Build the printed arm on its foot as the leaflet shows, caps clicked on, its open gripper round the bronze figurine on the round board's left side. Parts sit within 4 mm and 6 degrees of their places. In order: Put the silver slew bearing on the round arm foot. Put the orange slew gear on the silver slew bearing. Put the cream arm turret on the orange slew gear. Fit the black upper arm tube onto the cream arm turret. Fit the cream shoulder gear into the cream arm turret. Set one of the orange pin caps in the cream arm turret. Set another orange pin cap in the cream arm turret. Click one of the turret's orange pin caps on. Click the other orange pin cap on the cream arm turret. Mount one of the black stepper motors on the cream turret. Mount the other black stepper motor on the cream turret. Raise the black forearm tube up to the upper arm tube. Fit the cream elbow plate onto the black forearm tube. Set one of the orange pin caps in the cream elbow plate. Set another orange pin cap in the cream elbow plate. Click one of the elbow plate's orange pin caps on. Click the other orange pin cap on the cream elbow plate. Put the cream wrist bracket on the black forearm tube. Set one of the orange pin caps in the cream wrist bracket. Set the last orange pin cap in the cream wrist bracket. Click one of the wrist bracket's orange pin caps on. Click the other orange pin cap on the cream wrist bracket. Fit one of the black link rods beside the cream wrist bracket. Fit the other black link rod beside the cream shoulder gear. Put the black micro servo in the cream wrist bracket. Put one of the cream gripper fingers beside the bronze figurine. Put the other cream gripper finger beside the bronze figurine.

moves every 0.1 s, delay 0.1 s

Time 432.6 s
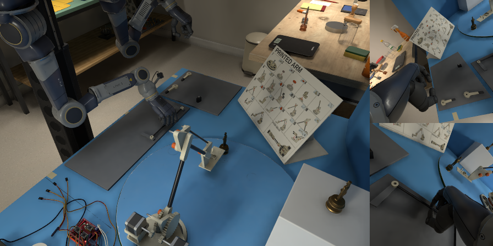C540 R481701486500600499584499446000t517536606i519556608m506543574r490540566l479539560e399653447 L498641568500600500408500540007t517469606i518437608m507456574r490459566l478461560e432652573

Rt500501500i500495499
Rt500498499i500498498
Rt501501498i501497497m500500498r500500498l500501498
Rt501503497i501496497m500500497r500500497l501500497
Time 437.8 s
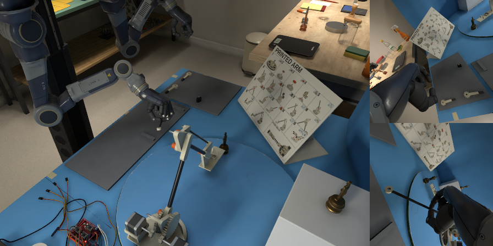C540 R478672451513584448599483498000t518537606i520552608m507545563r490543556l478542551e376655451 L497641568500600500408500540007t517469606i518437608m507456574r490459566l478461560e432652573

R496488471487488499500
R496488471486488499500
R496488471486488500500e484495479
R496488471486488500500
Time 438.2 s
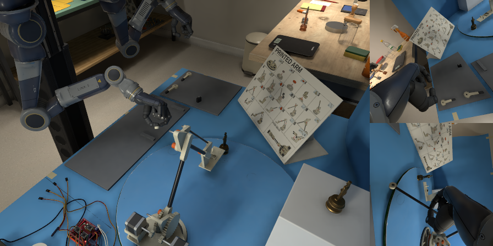C540 R478667439523573436597485517000t519537606i519552608m507545563r490543556l478542551e369653442 L497641567500600500408500540007t517469606i518437608m507456574r490459566l478461560e432652573

R496488471486488499500t501504498m500500501r500499501l500500501
R495489470486489499500
R495489471486488500500
R496489471486488500500t500504498m500500502r500500501l501499501
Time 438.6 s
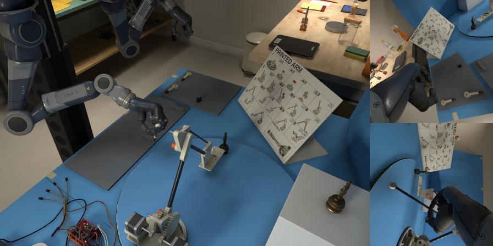C540 R477662426535558427592490537000t519537606i519552608m507545564r490542557l478542551e360649433 L497641567500600500408500540007t517469606i518437608m507456574r490459566l478461560e432652573

R496489470486488500500
R496489470487488499500e484479467
R496488470487488499500
R496488470486488500500
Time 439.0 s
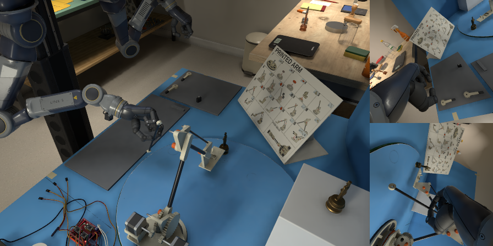C540 R476655411551541424582501557000t518537606i519552608m507545565r490542558l479541552e353640419 L497641567500600500408500540007t517469606i518437608m507456574r490459566l478461560e432652573

R495489470486488500500
R496489470486488499500
R496488469486489499500
R496488469486489500500
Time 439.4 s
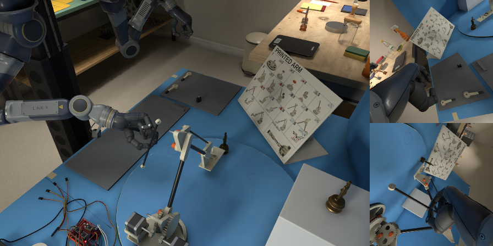C540 R475650397565524428571515569000t518537606i519552608m507545565r490542558l479541552e347625404 L497641567500600500408500540007t517469606i518437608m507456574r490459566l478461560e432652573

R496488470486488500500
R496489470486488500500
R496491475489490500500
R498491480491493499500
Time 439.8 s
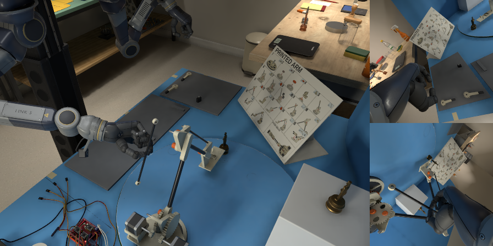C540 R474645386575512435560529575000t518537606i519552608m507545565r490542558l479541552e345610396 L497641567500600500408500540007t517469606i518437608m507456574r490459566l478461560e432652573

R498492482492494499500e498497500
R499493481491493500500e498503503
R500493476490492501500e502504501
R503493476491492500500e506506499
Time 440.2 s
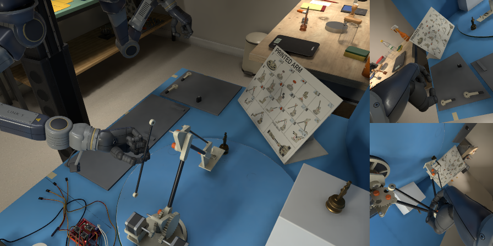C540 R474641377582504443551538577000t518537606i519552608m507545565r490542558l479541552e345609396 L497641567500600500408500540007t517469606i518437608m507456574r490459566l478461560e432652573

R506494482494494500500e508509499
R506496488496497500500e508509500
R505498493e507507500
R503499498
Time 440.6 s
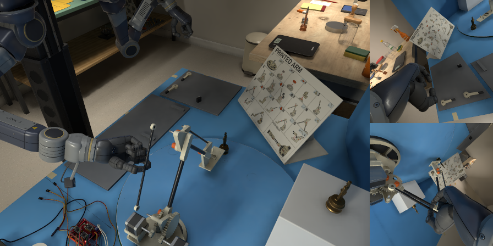C540 R476639370586500449545545577000t518537606i519552608m507545565r490542558l479541552e348613396 L497641567500600500408500540007t517469606i518437608m507456574r490459566l478461560e432652573

R501499500
hold
hold
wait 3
R500499502
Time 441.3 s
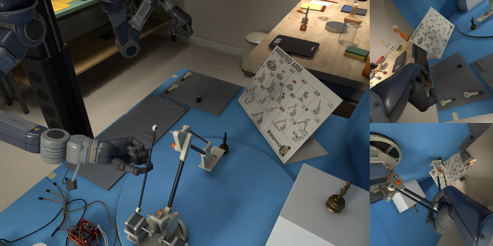C540 R477639369586499449546545577000t518537606i519552608m507545565r490542558l479541552e348613395 L497641567500600500408500540007t517469606i518437608m507456574r490459566l478461560e432652573

hold
hold
hold
R501498500500499501500
R504498499500497503500e506495494
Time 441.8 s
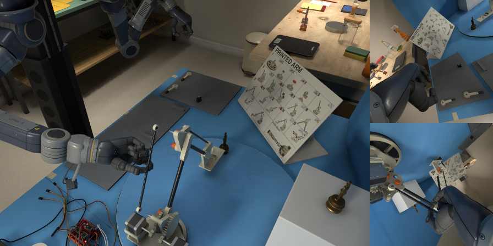C540 R478639370586500450545545577000t518537606i519552608m507545565r490542558l479541552e349612395 L497641567500600500408500540007t517469606i518437608m507456574r490459566l478461560e432652573

R507499497500495505500e511494491
R508499496500495506500e514493490
R508498497499496505500e512495492
R505499498499497503500e509499495
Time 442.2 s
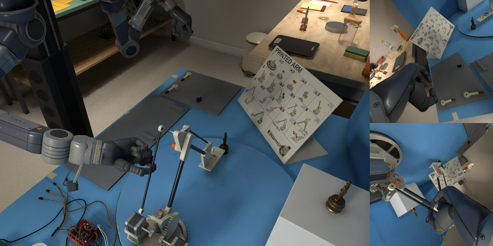C540 R481639368590507456536549580000t518537606i519552608m507545565r490542558l479541552e354610391 L497641567500600500408500540007t517469606i518437608m507456574r490459566l478461560e432652573

R501499499500498502500e505500498
Re502499499
hold
hold
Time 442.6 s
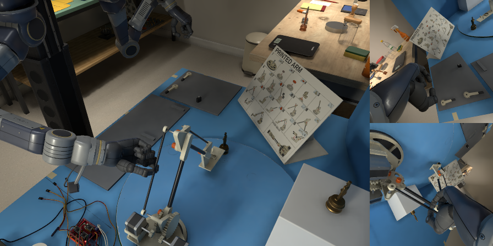C540 R482639368590508458533549580000t518537606i519552608m507545565r490542558l479541552e355610390 L497641567500600500408500540007t517469606i518437608m507456574r490459566l478461560e432652573

hold
R501499500
R502499499e503507502
R502499499
R502500500
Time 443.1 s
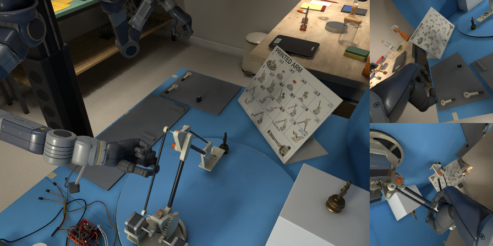C540 R483639367590508458533549580000t518537606i519552608m507545565r490542558l479541552e356611391 L497641567500600500408500540007t517469606i518437608m507456574r490459566l478461560e432652573

R502499499e504507502
R503499499500500499500e504510503
R504500499e505508502
R504500498e506505501
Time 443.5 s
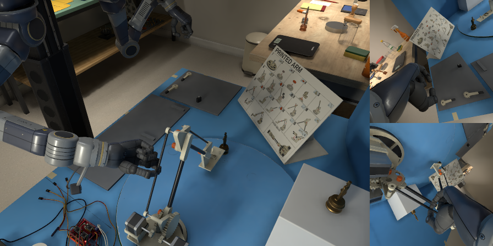C540 R484639367590508458534549580000t518537606i519552608m507545565r490542558l479541552e358614392 L497641567500600500408500540007t517469606i518437608m507456574r490459566l478461560e432652573

Rt500503499i501495497r500500501l500500501e504503501
hold
R499499501
hold
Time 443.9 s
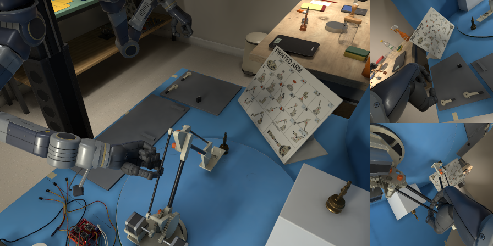C540 R485639366590508458534549580000t518537606i519552608m507545565r490542559l478541553e359615392 L497641567500600500408500540007t517469606i518437608m507456574r490459566l478461560e432652573

Rt500504498m500500499r500500499l500501499
R501499500499501500500
R503499498m500500498r500501498l500501498e504504500
R504498498500501500500e506508502
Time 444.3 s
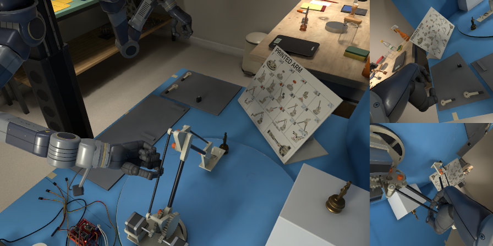C540 R486639365590507457534550580000t518537606i519552608m507545564r490543557l478542552e359616392 L497641567500600500408500540007t517469606i518437608m507456574r490459566l478461560e432652573

R504499498500502500500e505506502
hold
R500499500
hold
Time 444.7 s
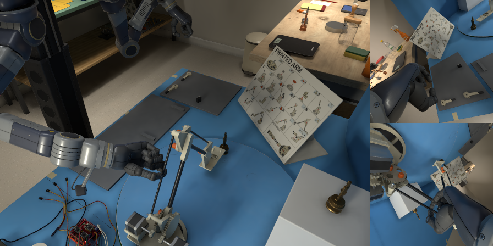C540 R487639365589508455536550579000t518537606i519552608m507545563r490543557l478542551e361617392 L497641567500600500408500540007t517469606i518437608m507456574r490459566l478461560e432652573

hold
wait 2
Rt500502499i500497498
Rt500501500i500499500
Rt500498500i500502500
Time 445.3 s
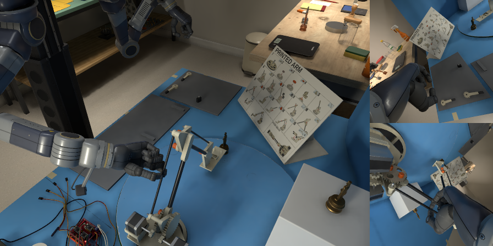C540 R487639364589507455536550579000t518537606i519552608m507545563r490543557l478542551e361617392 L497641567500600500408500540007t517469606i518437608m507456574r490459566l478461560e432652573

Rt500497500i500503500
Rt500496500i500504500
Rt500493501i499510499m500499503r500499502l500499501
Rt500496500i499508499m500499506l500500503
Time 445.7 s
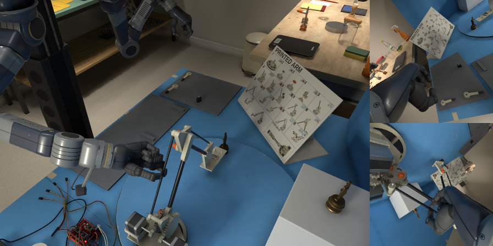C540 R487639364589507455536550579002t518533606i519556609m507545563r490543557l478542551e361617392 L497641567500600500408500540007t517469606i518437608m507456574r490459566l478461560e432652573

Rt500499500m500499507r500497504l501498504
Rm500500506r500499503l501498506
Rm500500505r500497504
Rr500498503l500499504
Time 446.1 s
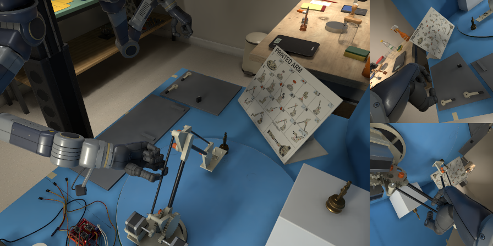C540 R487639364589507455536550579007t518531606i518563608m507543572r490541561l479539557e361617392 L497641567500600500408500540007t517469606i518437608m507456574r490459566l478461560e432652573

Rr500499503
R498499502
R496498503e497505504
R490498506r500501502e493510508
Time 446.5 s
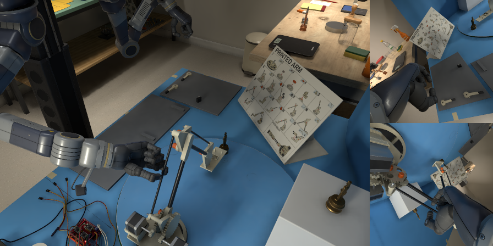C540 R486639365589507455536550579007t518531606i518563608m507543574r490539564l478539559e360618393 L497641567500600500408500540007t517469606i518437608m507456574r490459566l478461560e432652573

R483497510e486512513
R479497511m500500501e484513516
R480497510e486512516
R486498507e490507510
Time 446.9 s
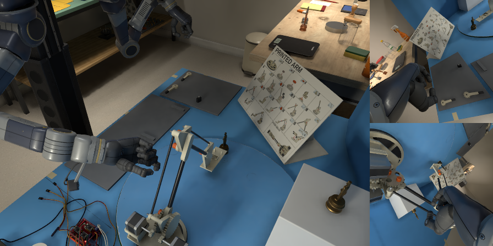C540 R479638369589507455536550579007t518531606i518563608m507543574r490540566l478539559e354623400 L497641567500600500408500540007t517469606i518437608m507456574r490459566l478461560e432652573

Re496501503
hold
R500500501
hold
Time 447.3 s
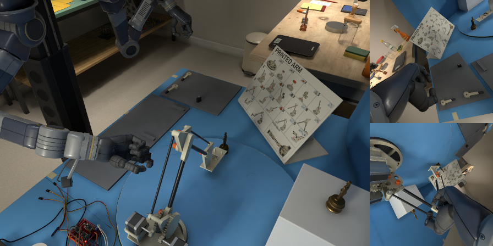C540 R477638370589508455536550579007t518531606i518563608m507543574r490540566l478539559e352624400 L497641567500600500408500540007t517469606i518437608m507456574r490459566l478461560e432652573

hold
R498502502501499500500
R496507505504499500500
R495512508507500500500e496503505
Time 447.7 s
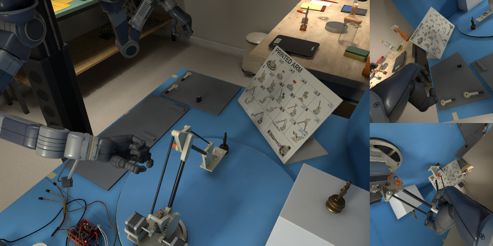C540 R477639370589508456535548580007t518531606i518563608m507543574r490540566l478539559e352625401 L497641567500600500408500540007t517469606i518437608m507456574r490459566l478461560e432652573

R493516512510500501500e494503505
R492520516513500501500e494505508
R491524520516501500500e493507511
R490526525519501500500e492508513
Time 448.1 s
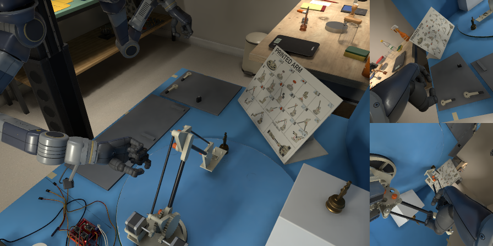C540 R474647376589516458535534587007t518531606i518563608m507543574r490540566l478539559e349627405 L497641567500600500408500540007t517469606i518437608m507456574r490459566l478461560e432652573

R489527529522500500500e492510515
R489527532525500500500e492510517
R490525536527501499500e493511519
R491522539529502498500e493512521
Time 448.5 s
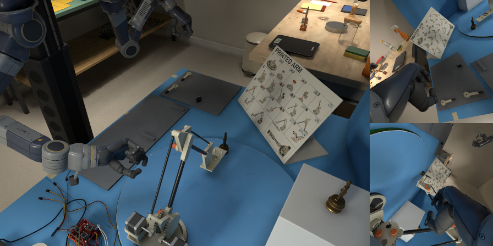C540 R470660390589530465536501593007t518531606i518563608m507543574r490540566l478539559e346632413 L497641567500600500408500540007t517469606i518437608m507456574r490459566l478461560e432652573

R493519542532503496500e494513523
R495514543534503495500e496513524
R498508543535503494500e498514526
R502503543536504493500e500514527
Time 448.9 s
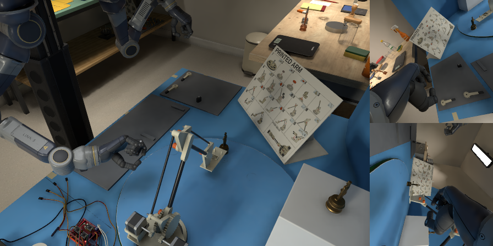C540 R467668409590538478539454580007t518531606i518563608m507543574r490540566l478539559e344638424 L497641567500600500408500540007t517469606i518437608m507456574r490459566l478461560e432652573

R505498540537505492500e503514527
R507493536537506490500e506514528
R510489532538506489500e509514528
R513486527538507488500e512514527
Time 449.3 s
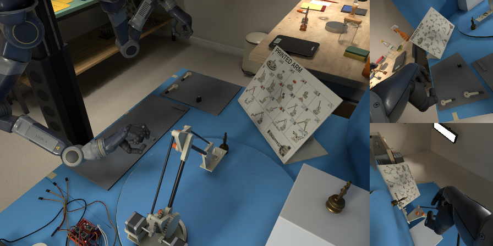C540 R471666426594533491534414538007t518531606i518563608m507543574r490540566l478539559e346644437 L497641567500600500408500540007t517469606i518437608m507456574r490459566l478461560e432652573

R516483522538507488500
R517483517538507488500
R518483513537507488500
R519484510535506488500
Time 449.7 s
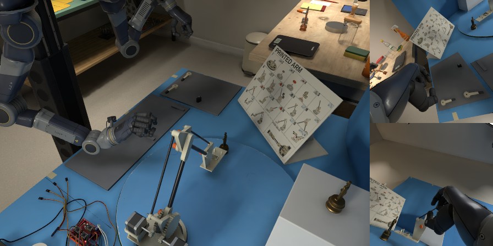C540 R479658436599516496514405472007t518531606i518563608m507543574r490540566l478539559e354650447 L497641567500600500408500540007t517469606i518437608m507456574r490459566l478461560e432652573

R520486509532505490500e524510516
R521490509530504492500e524509514
R521492511528502493500e525507509
R521494515525500495500e524505505
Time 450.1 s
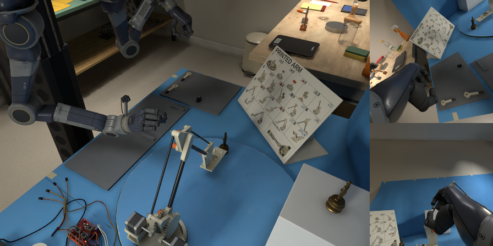C540 R489652441600504495499427432007t518531606i518563608m507543574r490540566l478539559e365654453 L498641567500600500408500540007t517469606i518437608m507456574r490459566l478461560e432652573

R520496518522499497500e522504503
R519498520520498499500e521504501
R519500521517496500500
R518501522515495501500
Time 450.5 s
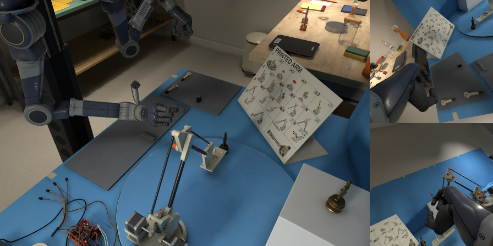C540 R497651448600502498499449414007t518531606i518563608m507543574r490540566l478539559e375655453 L497641567500600500408500540007t517469606i518437608m507456574r490459566l478461560e432652573

R516502523514495502500
R514504522512495503500
R512505520511495504500e517500492
R511506518509495504500e516499489
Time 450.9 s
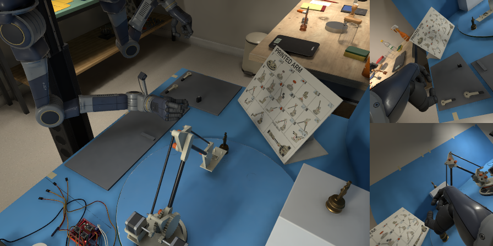C540 R506653459600504507508469405007t518531606i518563608m507543574r490540566l478539559e383656451 L498641568500600500408500540007t517469606i518437608m507456574r490459566l478461560e432652573

R510508516508495505500e516499489
R508509516507495505500e513499491
R505509514506495505500e511498492
R504509512504495505500e509498491
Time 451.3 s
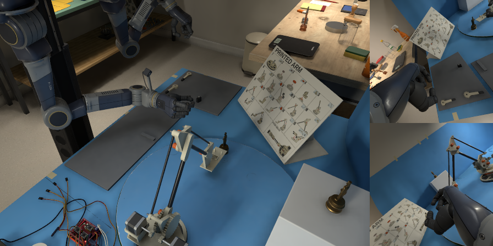C540 R509657465599510514516480403007t518531606i518563608m507543574r490540566l478539559e389655447 L498641567500600500408500540007t517469606i518437608m507456574r490459566l478461560e432652573

R503509510503496505500e509498492
R502509508503497505500e508498493
R501508506502497504500e506498494
R500507505501498503500e505499494
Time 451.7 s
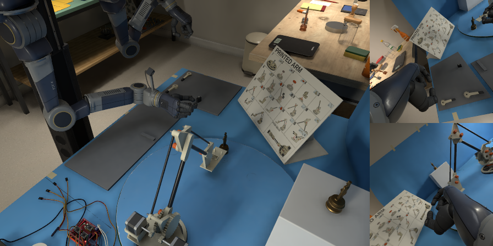C540 R511662470597516520522486404007t518531606i518563608m507543574r490540566l478539559e392654443 L498641568500600500408500540007t517469606i518437608m507456574r490459566l478461560e432652573

R499506503501498503500e504499495
R499505502501499503500e503499496
R499503501e503499498
Re501500499
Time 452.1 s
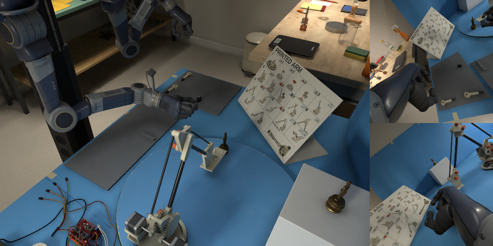C540 R511665471595520522525488404007t518531606i518563608m507543574r490540566l478539559e394654442 L497641568500600500408500540007t517469606i518437608m507456574r490459566l478461560e432652573

R499499500500499500500
R499499500
hold
hold
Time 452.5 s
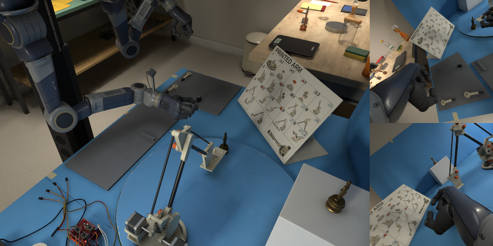C540 R511665472595520523526488404007t518531606i518563608m507543574r490540566l478539559e394654442 L497641568500600500408500540007t517469606i518437608m507456574r490459566l478461560e432652573

hold
hold
R499499498
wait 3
B501494499
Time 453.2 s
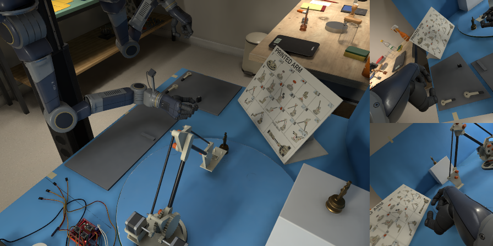C540 R511665471595520523526488404007t518531606i518563608m507543574r490540566l478539559e393654442 L497641568500600500408500540007t517469606i518437608m507456574r490459566l478461560e432652573

B502482498
R498500497 B503468497
B504456495
B505448493
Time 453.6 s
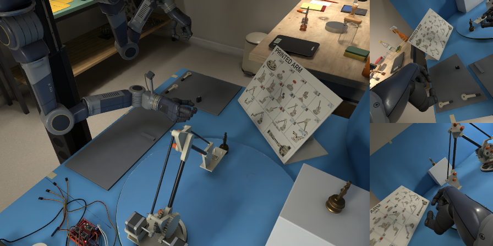C540 R508665462595520522525488404007t518531606i518563608m507543574r490540566l478539559e388654430 L495641558500600499409500541007t517469606i518437608m507456574r490459566l478461560e429652560

B505443493
R499499501500500500500 B505442494
B505446494
B505453494
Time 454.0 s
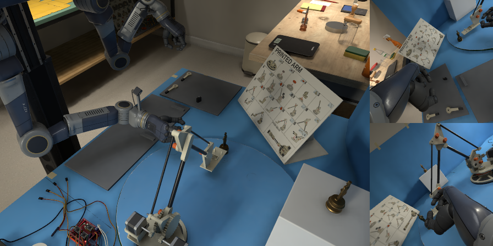C540 R499665434596520520523489403007t518531606i518563608m507543574r490540566l478539559e379654406 L488641531500600500410500543007t517469606i518437608m507456574r490459566l478461560e422652536

B504464495
B502477497
B501491499
hold
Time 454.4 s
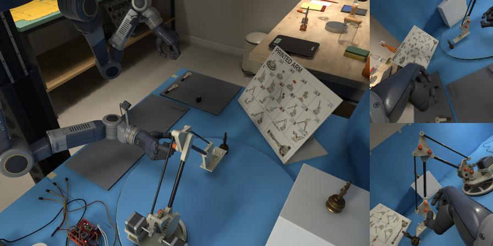C540 R493665418596520519522489403007t518531606i518563608m507543574r490540566l478539559e375654395 L483640515500600500410500544007t517469606i518437608m507456574r490459566l478461560e419652524

hold
hold
hold
hold
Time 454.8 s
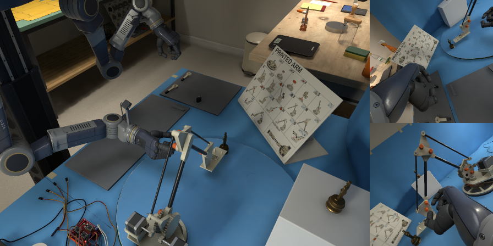C540 R494665420596520519522488403007t518531606i518563608m507543574r490540566l478539559e375654396 L484641517500600500410500544007t517469606i518437608m507456574r490459566l478461560e419652525

hold
hold
hold
Rt500499501i499501502
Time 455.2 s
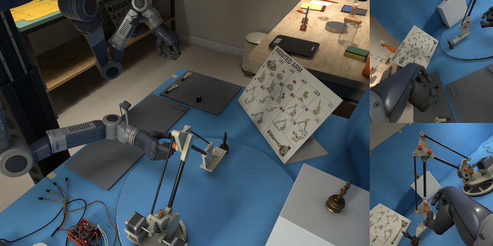C540 R494665420596520519522488403007t518531606i518563608m507543574r490540566l478539559e375654395 L484641517500600500410500544007t517469606i518437608m507456574r490459566l478461560e419652525

Rt500493509i499509511m499501511r500499505l501500501
Rt501481517i497525518m498514535r499501525l502498514
Rt499466516i500536514m496537547r496527551l499510538
Rt498467509i504531505m498558538r496561549l493541547
